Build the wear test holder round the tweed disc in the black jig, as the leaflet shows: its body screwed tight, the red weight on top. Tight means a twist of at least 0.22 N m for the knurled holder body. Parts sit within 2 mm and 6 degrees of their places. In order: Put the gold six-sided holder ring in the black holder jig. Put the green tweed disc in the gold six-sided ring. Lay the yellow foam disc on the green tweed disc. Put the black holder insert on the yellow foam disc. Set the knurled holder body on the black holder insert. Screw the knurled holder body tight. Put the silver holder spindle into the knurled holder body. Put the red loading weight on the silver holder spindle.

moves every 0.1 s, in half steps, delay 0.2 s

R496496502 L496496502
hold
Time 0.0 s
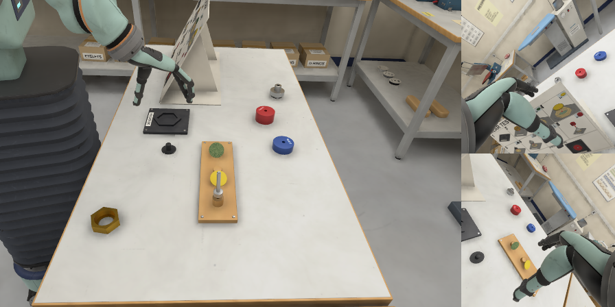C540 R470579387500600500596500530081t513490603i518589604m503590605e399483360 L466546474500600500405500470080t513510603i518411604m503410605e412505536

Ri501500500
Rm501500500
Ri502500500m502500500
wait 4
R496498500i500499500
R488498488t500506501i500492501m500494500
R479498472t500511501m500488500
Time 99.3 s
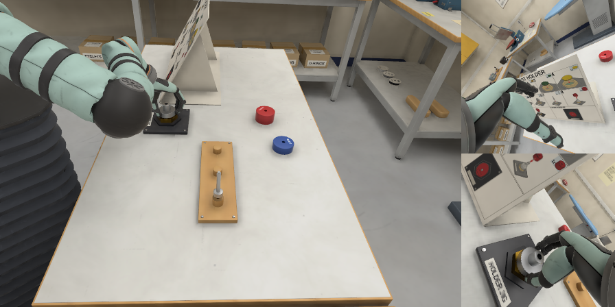C540 R461619439501600500591499541037t508514604i520565605m505562604e459567358 L443546477500600500426500433080t513510603i518411604m503410605e369504511

R494498507501540502500t517523495
R493498509500546500500
R493498509500534500500
R494498511500524500500t509518497i499491499
R496498511500522500500t509516497i499492499m500496499
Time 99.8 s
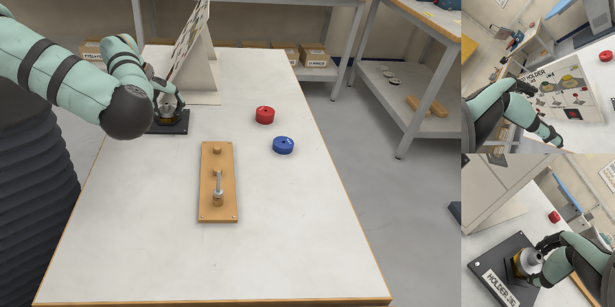C540 R461619438501600500599499512033t504517603i520565605m505560604e458573364 L443546476500600500426500433080t513510603i518411604m503410605e369504511

R496500511500520500500t510513498i499493499m500497499
R495500509498520501500t512511499i499494499m500498499
R496502506499516503500t514509500m500498500
R496502506t516509500
R496502506500504500500
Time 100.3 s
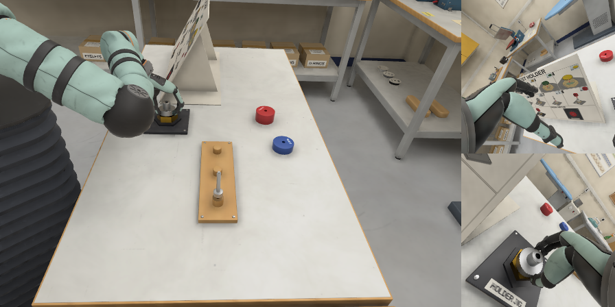C540 R461619439500600499600500495031t499519602i520564605m505560604e457575369 L443547477500600500426500433080t513510603i518411604m503410605e369504511

Rt517509500
hold
R499498503500500500500t513512499i499492499m500495499
hold
Ri499492499
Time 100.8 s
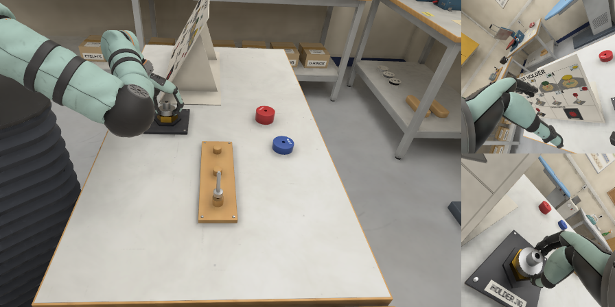C540 R461619439501600499600499494031t500519602i520564605m505560604e457575369 L443546477500600500426500433080t513510603i518411604m503410605e369504511

Rt512513499
R495500504t508508500i500495500m500498500
Rt502502500i500499500m500499500
Rt500499500i500501500m500501500
Rt500498500i500501500m500502500
Rt502498501i500502500m500502500
Rt502497501i500503500m500503500
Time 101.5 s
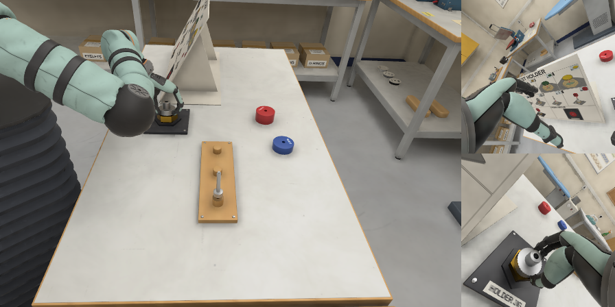C540 R461618439501600500600499494031t499517602i520563605m505558604e457575369 L443547477500600500426500433080t513510603i518411604m503410605e369504511

Rt506492501i500507500m500509500
Rt510490502i500508500m500511501
Rt512491502i500505500m501509501
Rt511495501
Rt506500500
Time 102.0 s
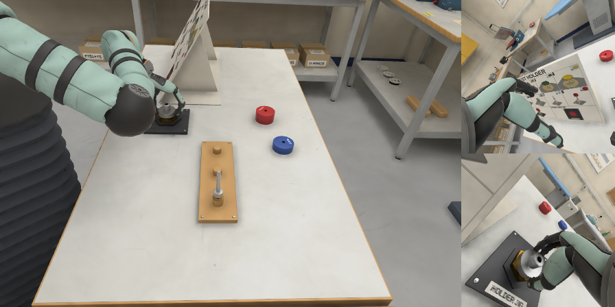C540 R461619439501600500600499493049t505508604i520571605m505569605e457575369 L443547477500600500426500433080t513510603i518411604m503410605e369504511

hold
hold
hold
R496500502501454502500
R495502504501404502500
R495500504502386499500
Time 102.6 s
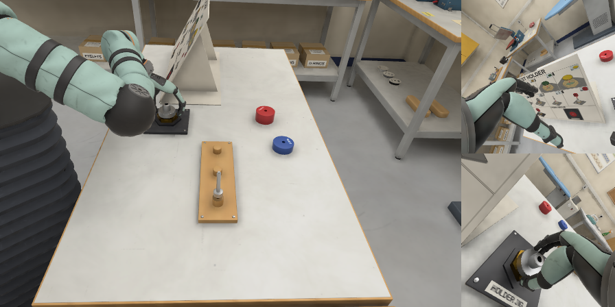C540 R461619439500600500600500498053t513506604i520572605m506572605e457575369 L443547477500600500426500433080t513510603i518411604m503410605e369504511

R496498502502384499500e509418426
R496496502503382501500
R497496503501384502500t500504501i500497500m500497500
R497496503503398501500t500506501i500495500m500495500
R499496503503410503500t500506500m500495500e517434514
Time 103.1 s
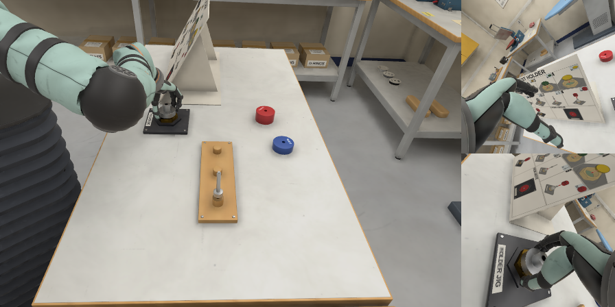C540 R460620440500600498550502587053t513506604i520572605m506572605e459558350 L443546477500600500426500433080t513510603i518411604m503410605e369504511

R500494500503426503500i500495500m500501500
R501492502503460501500t500501500i500499500m500499500
Rt500507500i499497500m500497499
Rt500510499i499496499m500494499
R498496501t500511499i499495500m500494499
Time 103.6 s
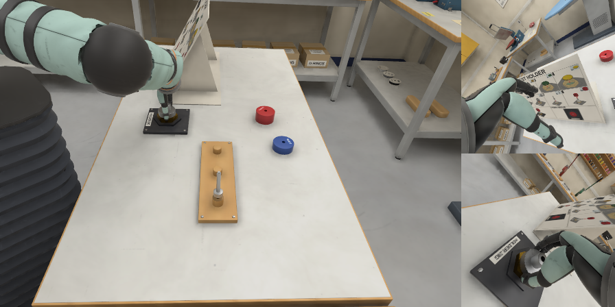C540 R460620440500600500490500599045t513510605i520567605m506569606e462544352 L443547477500600500426500433080t513510603i518411604m503410605e369504511

Rt500512498i500494499m500494499
Rt500513498i500493499m500494499
Rt500515498i499492499m500493499
Rt500516498
R498496501502506499500t500517497
R497498499500526500500t500518497i499492499m499493498
R497498499500546500500t500520497m499492498
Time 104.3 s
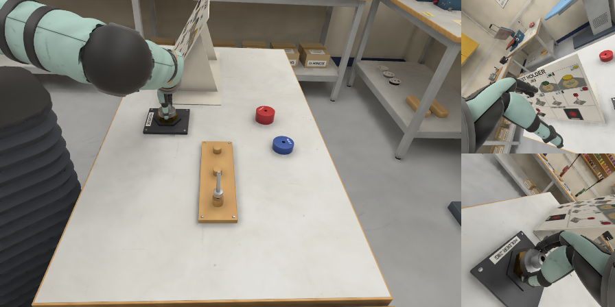C540 R460620440500600500490500600041t514511605i520565605m506565605e462544352 L443547477500600500426500433080t513510603i518411604m503410605e369504511

R498496501499554498500t501520496i499491499m499491498
R500496500499554498500t504521496
R500496500502554499500t508522496i498490499m499488497
R498496501500556500500t510523495i498490498m499486496
R496496502500556500500t511524495i498489498m499490497
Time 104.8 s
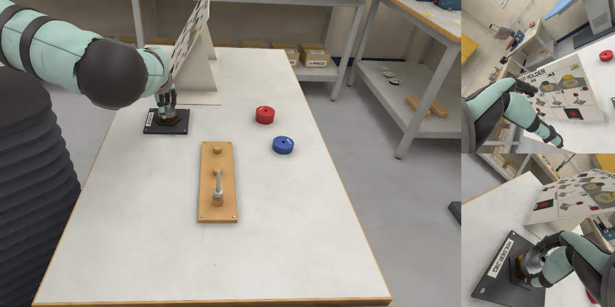C540 R460620440500600500532500595041t507512604i521564606m506567606e460551349 L443547477500600500426500433080t513510603i518411604m503410605e369504511

R494496501500556500500t513525494i497488497
R492494501499554498500t514526494i497487497m500491497
R491496504500550500500t515525494i498486497m500493498
R490498507500536500500t516518497i498489498m500497500
R490498507500524500500t518517497i498490498
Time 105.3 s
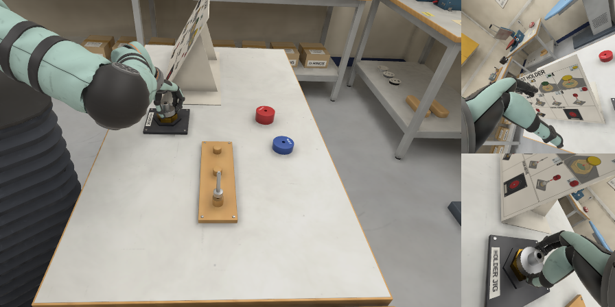C540 R461619439501600500571499570034t505515603i520564605m505560604e460558352 L443547477500600500426500433080t513510603i518411604m503410605e369504511

R492498506498520501500t518516497i498491498m500498500
R492498506499520503500t516511499i498494499m499500500
R490498507501520502500t516510499
R488500507501518502500t516511499i498494499
Rt517513499i499493499m500500501
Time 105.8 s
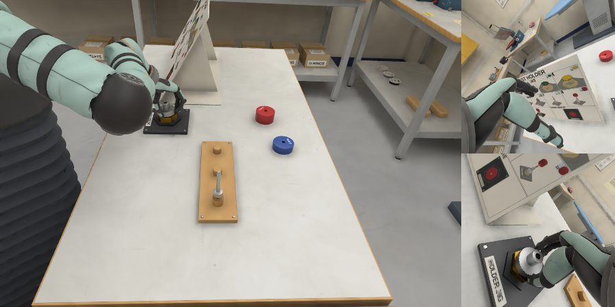C540 R462619439501600501587499549033t503516603i519563605m505560604e459564356 L443547477500600500426500433080t513510603i518411604m503410605e368504511

Rt519514498i499492498m500499500
Rt519515498m500498500
Rt519514498
R496496502500500500500i499492499
hold
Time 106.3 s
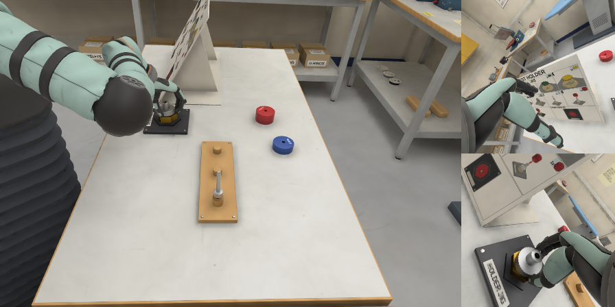C540 R461619439501600501590499544032t502517603i519563605m504560603e459565357 L443547477500600500426500433080t513510603i518411604m503410605e368504511

Rt517518497i499489499m500496500
Rm501495500
R494502507m501495499
Rt511517497i500491498
Rt506507499i500497499m500499499
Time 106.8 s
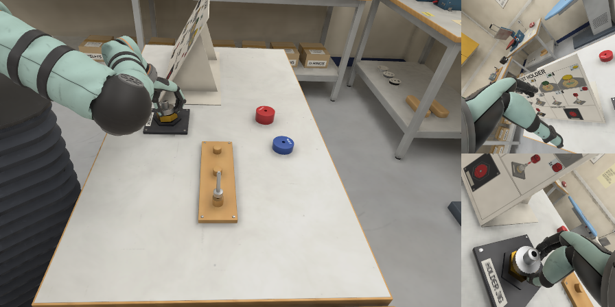C540 R462618438502600500589498545030t505516604i518561605m504557604e459564356 L443546477500600500426500433080t513510603i518411604m503410605e368504511

Rt499500500i500501500m499501500
Rt500499500i499502500m499502500
Rt501498500i500502500m500503500
Rt503497500i500503500m500503500
Rt504495500i500505500m500505500
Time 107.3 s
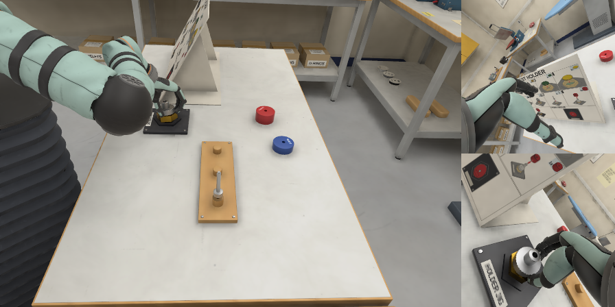C540 R462619439502600501590498544032t502515603i518562605m504558604e459564357 L443547477500600500426500433080t513510603i518411604m503410605e368504511

Rt508491501i501509500m501512501
Rt510492501i501509500
Rt511494501i501505500
Rt505499501
Rt501502500
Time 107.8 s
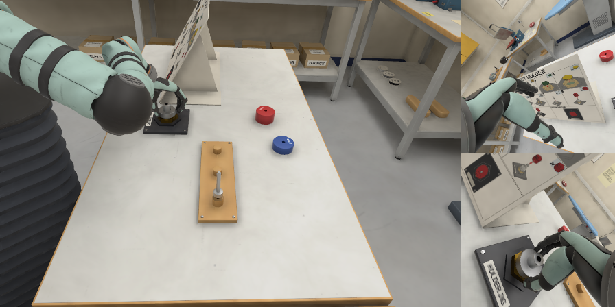C540 R461619439501600501590498544053t510505604i519572605m505571605e459565357 L443547477500600500426500433080t513510603i518411604m503410605e369504511

hold
Ri501500500
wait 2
R495486504498502501500
R492474506499502503500
R493458505
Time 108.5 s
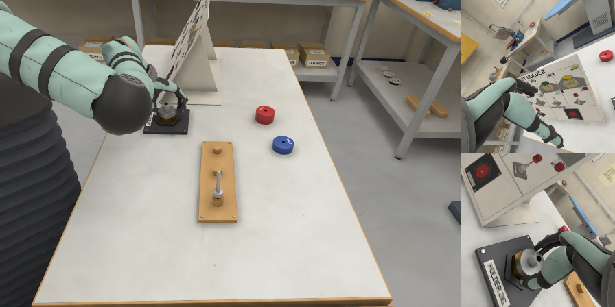C540 R461619439501600500590499544053t513507604i520572605m505572605e459565357 L443547477500600500426500433080t513510603i518411604m503410605e369504511

R497442499t500504500i500497500m501497500
R504434483t500506500i500492500m501492500
R515432465i500495500m500495500
R527438441t499505500i500495500m500495500
R535446420t499504500i500495500m500496500
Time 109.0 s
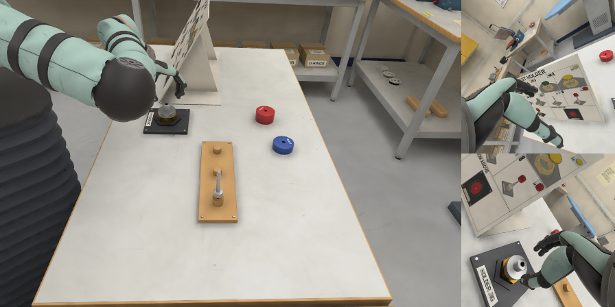C540 R463603436500600500590500544043t513511604i520567605m506567605e461554353 L443547477500600500426500433080t513510603i518411604m503410605e369504511

R540456411t500504500m500496500
R543466407t500500501i500499500m500499500
R543476403t501507499i499497499m500497499
R543482403t500501500i500499500m500499500
R544484405t500504500i500497500m500498500
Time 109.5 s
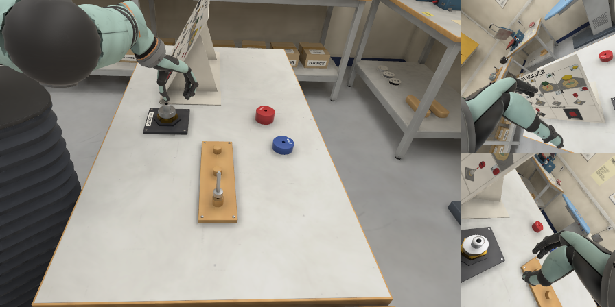C540 R473594414500600500590500544036t513514605i520563605m505563605e453532334 L443547477500600500426500433080t513510603i518411604m503410605e369504511

R545488402t500499501i500501501m500500501
R544496400t500499500i500501500e450428500
R544502400499500503500m500501500e465456500
R543508403
R541512408
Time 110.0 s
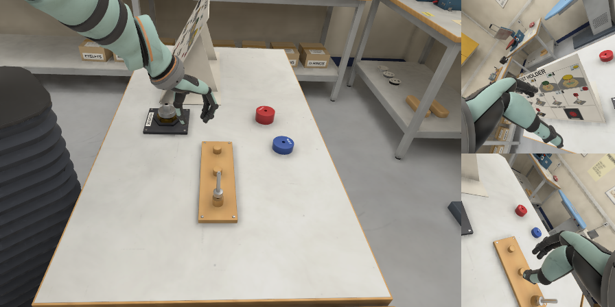C540 R486592387500600500590500544032t513517605i520562605m505562605e435502328 L443547477500600500426500433080t513510603i518411604m503410605e369504511

R535516420
R527518436
R517516458
R509510475
R503502488
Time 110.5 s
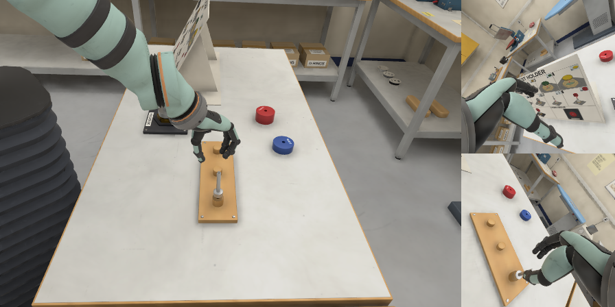C540 R496597365499600500590501544033t513516604i520562605m506562605e433498329 L443547477500600500426500433080t513510603i518411604m503410605e369504511

R498498496
hold
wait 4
R496498502
hold
R496496502
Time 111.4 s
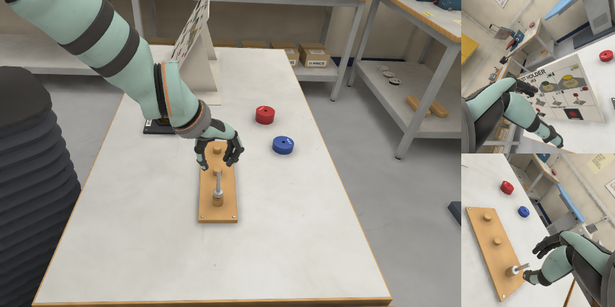C540 R497598363499600500590501544033t513516604i520562605m506562605e434499329 L443547477500600500426500433080t513510603i518411604m503410605e369504511

hold
hold
R498506496t500502500i500499500m500499500
R504518494t500506500i500497500m500497500
R503530497t500501500i500499500m500499500
R499540498501500497500t500505500i500497500m500497500
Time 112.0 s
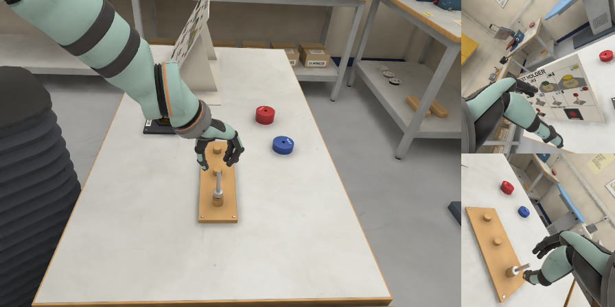C540 R497599363499600500590501544033t513517604i520562605m506562605e434500329 L443547477500600500426500433080t513510603i518411604m503410605e369504511

R497546499t500498500i500501500m500501500
R496548502i500501500m500501500
R496542502i500501500m500501500
R496534502
R498522501
